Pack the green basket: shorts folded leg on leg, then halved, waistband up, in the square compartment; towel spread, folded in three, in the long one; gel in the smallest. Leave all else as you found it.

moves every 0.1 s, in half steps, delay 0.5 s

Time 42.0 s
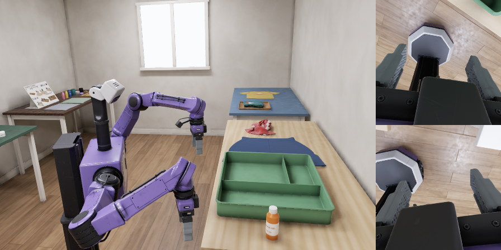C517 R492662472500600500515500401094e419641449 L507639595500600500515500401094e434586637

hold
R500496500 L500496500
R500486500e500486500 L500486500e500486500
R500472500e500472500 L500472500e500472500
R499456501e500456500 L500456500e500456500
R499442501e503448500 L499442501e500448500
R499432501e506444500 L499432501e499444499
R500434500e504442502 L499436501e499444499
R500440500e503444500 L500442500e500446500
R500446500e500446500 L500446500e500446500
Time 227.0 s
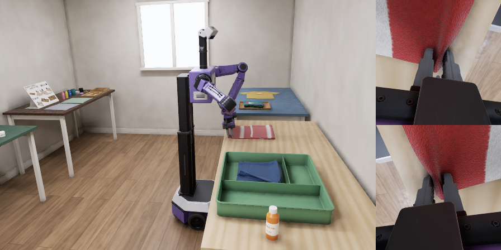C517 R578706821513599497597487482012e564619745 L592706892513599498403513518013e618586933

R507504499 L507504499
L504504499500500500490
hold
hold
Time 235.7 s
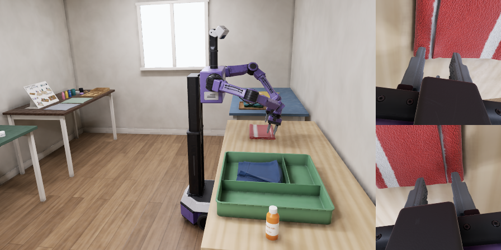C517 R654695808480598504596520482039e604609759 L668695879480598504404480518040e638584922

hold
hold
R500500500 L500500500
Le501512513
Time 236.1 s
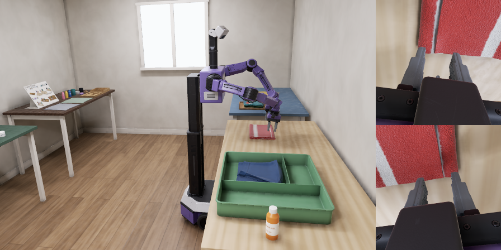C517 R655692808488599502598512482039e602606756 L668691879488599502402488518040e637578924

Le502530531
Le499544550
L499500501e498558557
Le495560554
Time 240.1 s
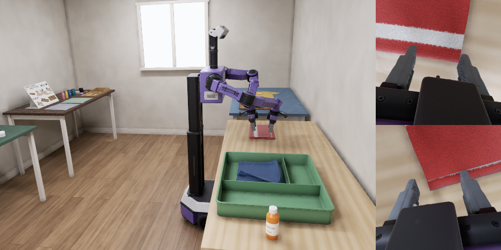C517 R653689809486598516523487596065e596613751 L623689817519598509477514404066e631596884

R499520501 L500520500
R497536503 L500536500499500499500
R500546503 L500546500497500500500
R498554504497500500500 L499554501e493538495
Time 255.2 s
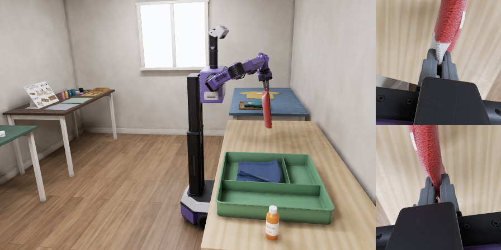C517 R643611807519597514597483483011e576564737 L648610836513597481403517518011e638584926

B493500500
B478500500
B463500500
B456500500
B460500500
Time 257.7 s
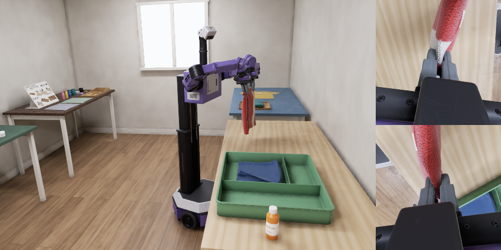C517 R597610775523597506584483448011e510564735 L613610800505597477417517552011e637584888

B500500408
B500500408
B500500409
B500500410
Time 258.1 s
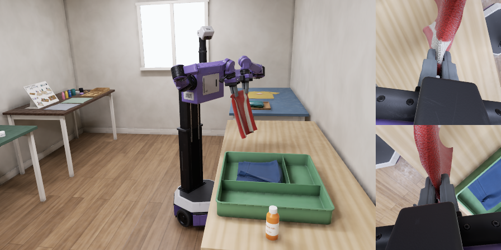C517 R575611759523597500569483430011e480564741 L596610780500597476431517570011e640584859

B500500412
B500500414
L501498501 B500500417
B500500421
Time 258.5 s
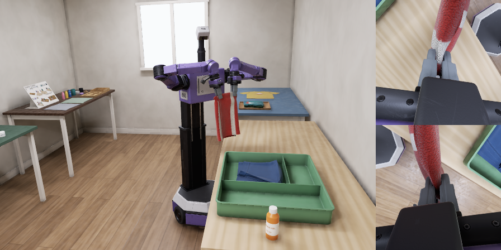C517 R550611749523597495552483416011e450564755 L576611765494597477448517584010e635584829

B500500426
B500500431
B500500436
B500500442
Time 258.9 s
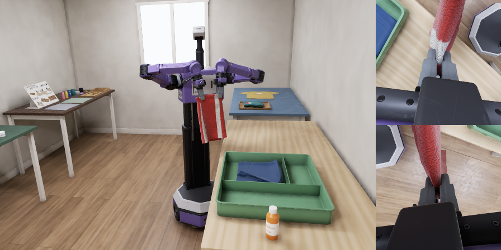C517 R518611745521597489527483405011e426564775 L546611753488597479474517595010e623584802

L503500500 B500500448
R503500500 B500500454
B500500461
B500500468
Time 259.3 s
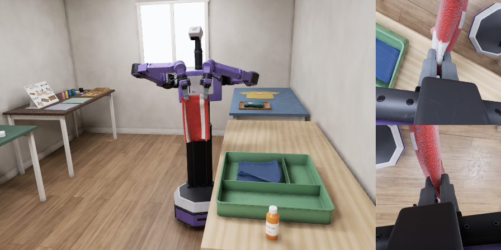C517 R493611748518597485506483402010e410564797 L523610750484597482494517598010e608584781

B500500475
L504498502 B500500482
R503498500 L506498500500500500500 B500500490
hold
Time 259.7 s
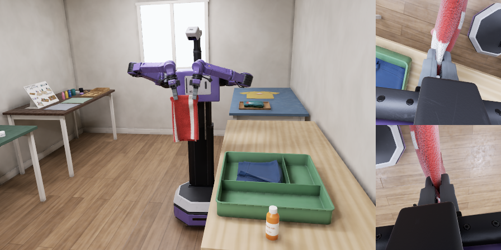C517 R476611753515597482491483402010e401564814 L506610750482597485509517598010e595584769

L503500500 B504500500
B509500501
B515500501
B519500501
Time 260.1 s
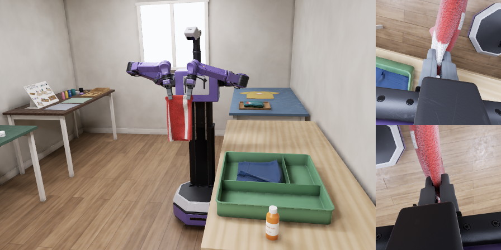C517 R468611757514597481484483403010e398564823 L497611752481597486516517597010e587584764

R497502494 B525500500
B530500500
L501500499 B535500500
B539500500
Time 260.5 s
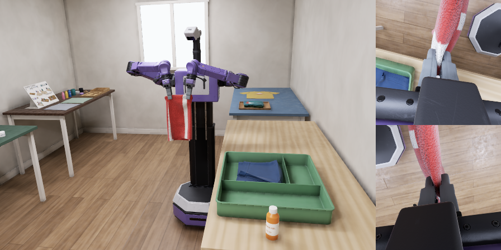C517 R468610756514597481483483403010e398563822 L497610751480597486517517597010e587584762

B544500500
B549500500
B553500500
B556500499
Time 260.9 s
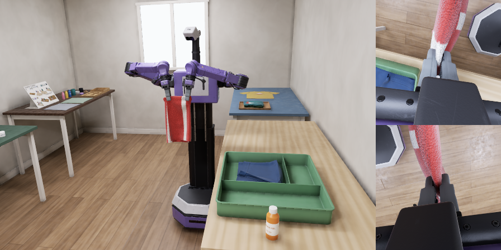C517 R466610747514597481483483403010e396563813 L495610742481597486516517597010e585584753

B560500499
B564500500
B567500500
B570500500
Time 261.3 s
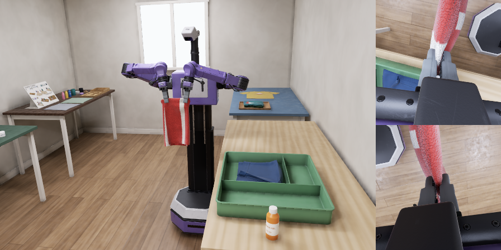C517 R463610732514597481483483403010e393563796 L493610727480597486516517597010e582584736

B573500500
B575500500
B577500500
B578500499
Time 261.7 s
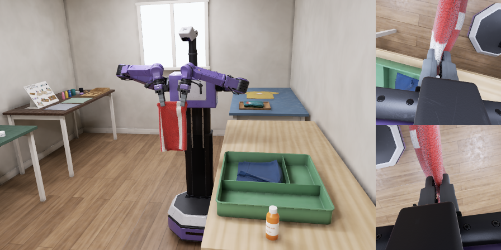C517 R459610710514597481483483403010e389563773 L489610705480597486517517597010e578584712

B580500499
B581500499
B582500500
B582500500
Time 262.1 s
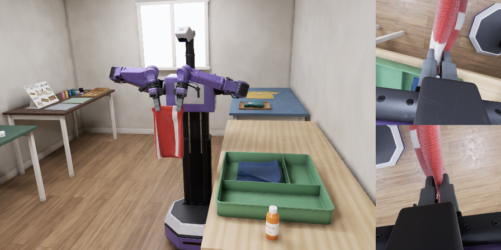C517 R453610678514597481483483403010e384563744 L483610673481597486517517597010e573584684

B582500500
B581500500
B580500500
B579500500
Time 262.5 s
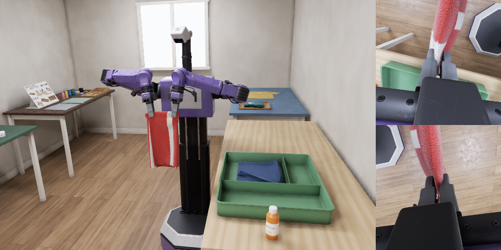C517 R448610647514597481483483403010e378563713 L477610642480597486517517597010e567584653

B578500499
B577500499
B575500499
B572500500
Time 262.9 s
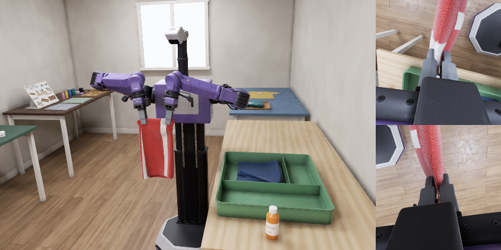C517 R442611614514597481483483403010e372563681 L471610609480597486517517597010e561584620

B569500500
B566500500
B563500500
B559500500
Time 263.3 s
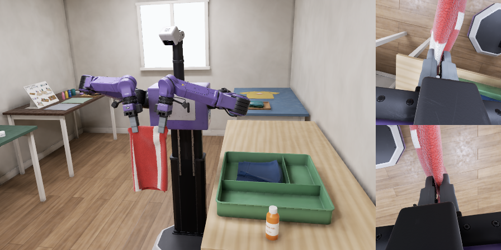C517 R436611584514597481483483403010e366563650 L465610578480597486517517597010e555584590

B555500500
B551500500
B547500500
B543500500
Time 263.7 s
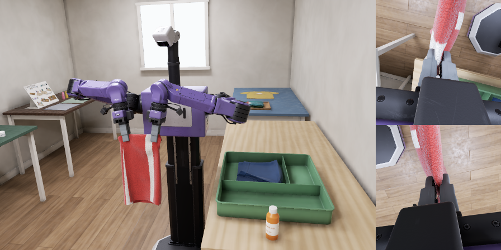C517 R431611556514597481483483403010e361563623 L460611551480597486517517597010e550584562

B538500499
B533500499
B528500500
B523500500
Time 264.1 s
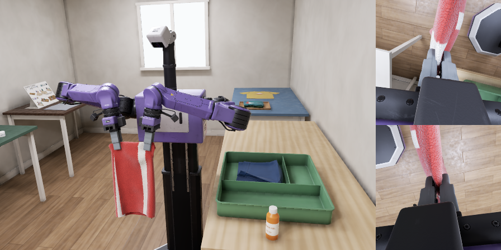C517 R426611534514597481483483403010e357563601 L456611528481597486517517597010e546584540

B518500500
B513500500
B508500500
B503500501
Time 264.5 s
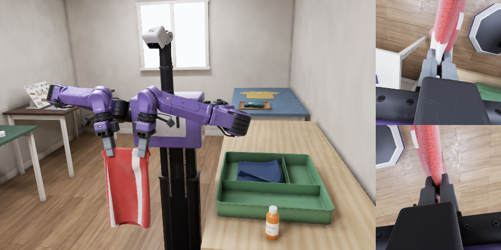C517 R424611520514597481483483403010e354563585 L453611514480597486517517597010e543584524

B500500505
B499500511
B500500519
R501500499500502500500 B500500527
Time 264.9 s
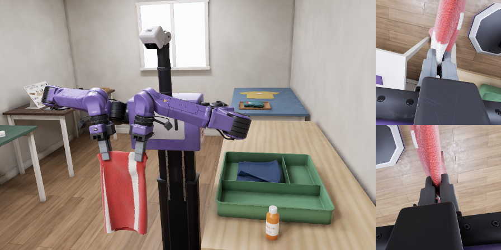C517 R422611510514597481483483403010e353563578 L451611505480597486517517597010e542584516

B500500534
R503500497 L503500497 B500500540
B500500546
L504498502 B500500553
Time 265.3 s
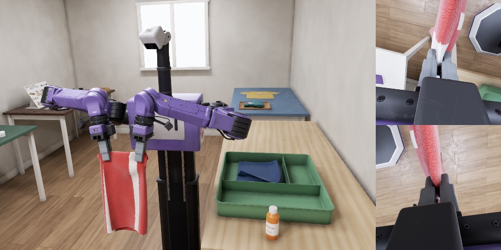C517 R423610510514597481484483403010e353563575 L452610505481597486516517597010e543584517

R501500501500498500500 B500500559
B500500564
R503500500 B500500569
B500500574
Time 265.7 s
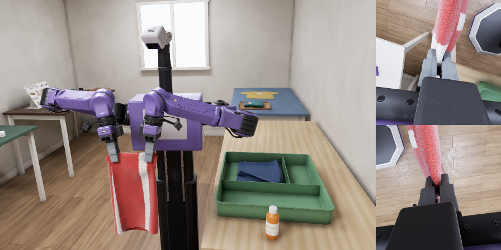C517 R433611505516597482492483402010e357563565 L462611503482597485508517598010e551584523

B500500578
B500500581
B500500584
L501500501500498500500 B500500588
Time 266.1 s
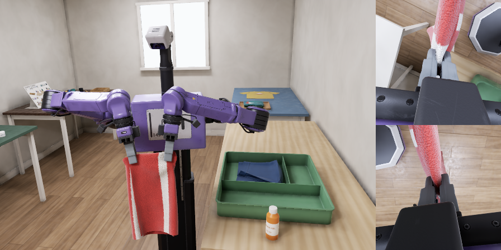C517 R448611501518597484505483402010e366563547 L478610503484597482495517598010e565584536

B500500590
B500500591
B500500592
B500500593
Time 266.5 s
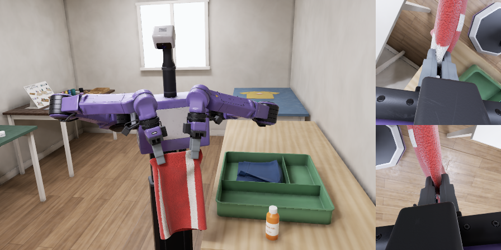C517 R472611498521597489525483405010e383563526 L501610506488597479475517595010e580584557

B500500593
B500500592
B500500591
B500500589
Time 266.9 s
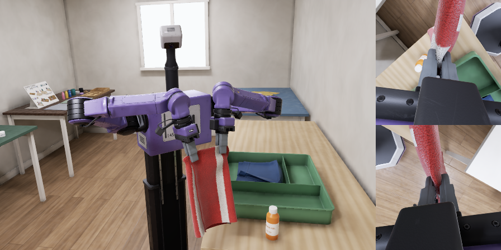C517 R505611502523597495551483415010e408563506 L530611517494597477449517585010e591584585

B500500586
B500500583
B500500579
B500500575
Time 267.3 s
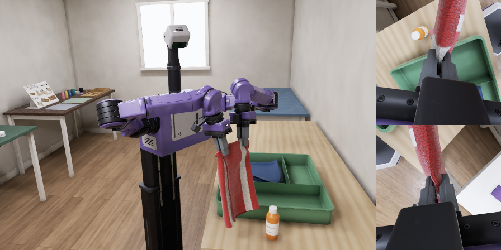C517 R533611514524597501570483431010e438563493 L554611535500597476430517569010e595584616

B500500571
B500500566
B500500561
B500500555
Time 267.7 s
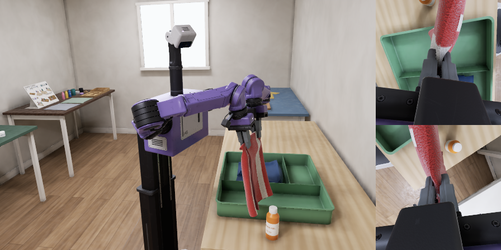C517 R556611531523597506585483450010e469563488 L571611556506597477415517550010e591584645

B500500549
L499498499 B500500542
B500500535
R497500497 B500500529
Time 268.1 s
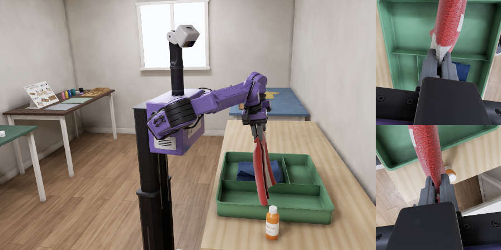C517 R569611547521597510593483466010e494563490 L580611575510597478408517534010e583584668

B500500522
L499500499 B500500515
R500498497
hold
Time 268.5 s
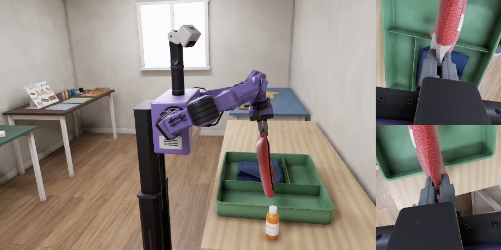C517 R579611563519597514597483481010e512563494 L585611592513597480403517519010e575584683

hold
R499500499
L500500500
hold
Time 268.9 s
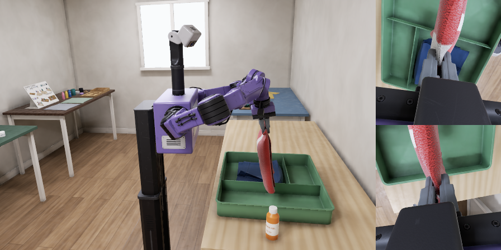C517 R583611570518597515598483488010e520563497 L586610600515597481402517512010e570584689

hold
hold
hold
hold
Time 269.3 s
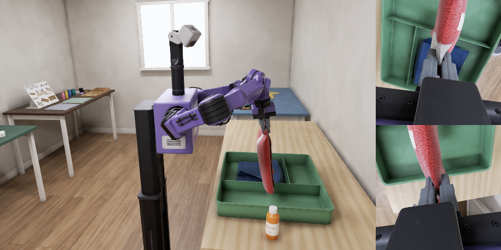C517 R583611570518597515598483488010e520563497 L586610600515597481402517512010e570584689

hold
hold
R510496496500500497500 L510496496500500497500
R522494491500500494500 L523494490497500494500
R542492481499502490500 L546492479498502489500
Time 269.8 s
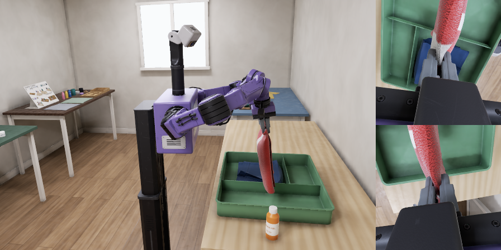C517 R583611570518597515598483488010e520563497 L586611600515597481402517512010e570584689

R558492471498504486500 L563492472498504486500e507514469
R574492465497506481500 L581492464498506483500e509522456
R582492460497508481500 L591494460497506481500
R588494460498508480500e515514505 L598496459497506481500
R594496460498508480500e520518506 L601498459495506480500
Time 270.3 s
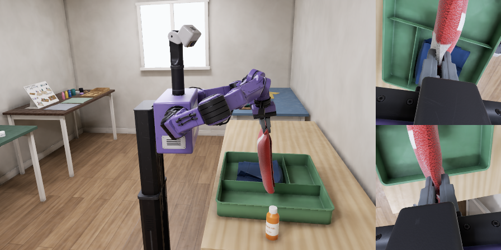C517 R584610570519597515598482488010e520564497 L587610599516597481402518512010e570584688

R595502464497506479500 L602500463495506480500
R599502469495504480500 L603502468497504479500
R599508474495502480500 L602506475497502479500e499516460
R597510479495502480500 L599512480497502479500e499518463
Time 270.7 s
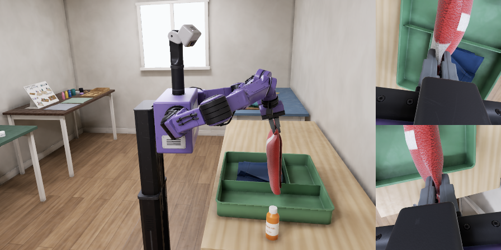C517 R593609565526596513596476486010e521564497 L597609595521596480404524514010e571587682

R593518483497502479500 L596518483495502480500e499524466
R588524484497500479500 L588524484495500480500e498520469
R578536485498500483500e518522511 L578534485495500483500e497520473
R566544486498500489500e528530515 L567544487498500486500e497520476
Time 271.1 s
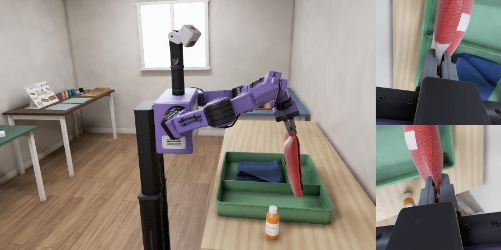C517 R610609558538592510592464482010e525567499 L616609587531592477408535517010e572589673

R550554489499500493500 L551554491e495526483
R533562494 L536562494
R519566497 L519568497
R506566500 L506568500
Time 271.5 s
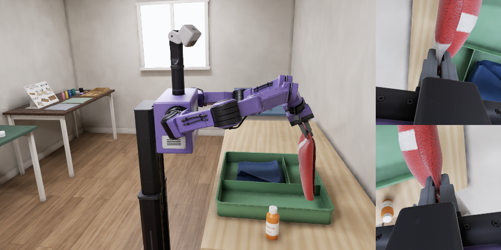C517 R626612555547588508588455483010e531569503 L632612584540588475412545517010e571592666

R493562501 L493564501
R483558505 L484558504e499536520
R473554506500500500500 L473552506499500501500
R463548507500500503500 L464548508500500503500
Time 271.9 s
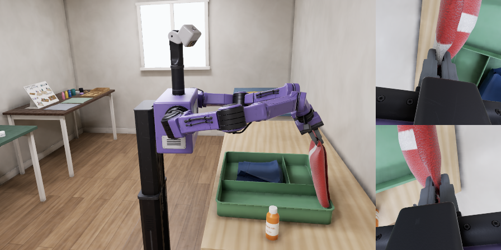C517 R636620552551586508585451483010e536574505 L641620582544586474415549517010e571596662

R456544508501502504500e485514481 L456544508501500504500
R447542511501500504500e483514478 L449544509503500506500
R442542510501500504500e483516478 L442542510
R437544512500500506500 L439544513500500506500
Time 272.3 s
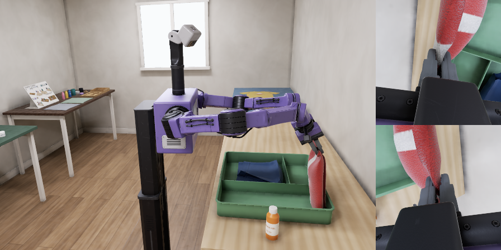C517 R636630552551586508585450483010e536577504 L642630582545586474415550517010e571601664

R436548513501500507500 L436548513500500506500e493536536
R436552513501500507500 L436552513501500507500
R437552512501500507500 L437552514501500507500
R440550512 L440550512503500506500
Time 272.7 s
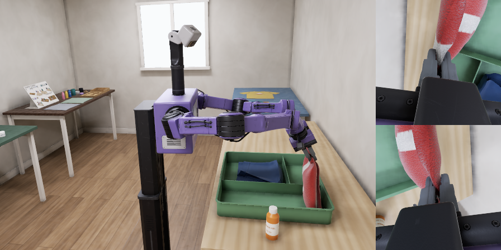C517 R629639554550587508586452483010e534580501 L635639583543586474414548517010e570606669

R446546509503500506500 L446546512503500506500
R454540509503500506500 L453540508503500506500e492520518
R470526506 L470526506e494516511
R486512502500500503500
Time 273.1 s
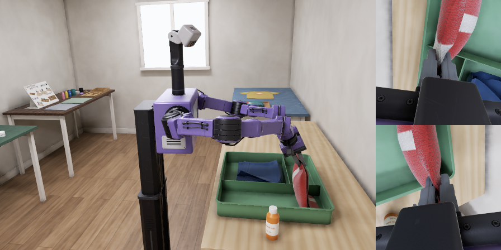C517 R620646556547588508587455483010e531582498 L626646585541588474413546517010e569611675

hold
hold
hold
hold
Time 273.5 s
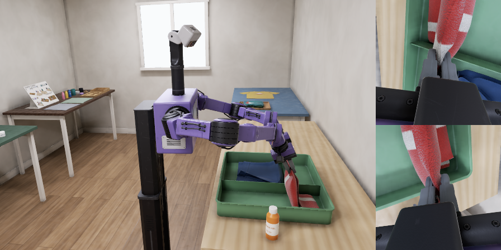C517 R609655558544589509589458482010e528583495 L615655587538589475411542517010e568614680

hold
hold
R490508504 L490508504500502503500
R479516506 L479516506
